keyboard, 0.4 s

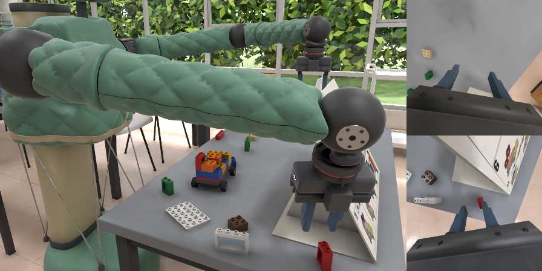R 191 323 470, 0 96 29, 100 1 -3, 34. L 378 228 1123, 0 100 0, 94 0 -34, 67. Base. Camera 1154, -1 32 95, 100 2 0

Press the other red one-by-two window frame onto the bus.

R> d11 f15 s1 i1
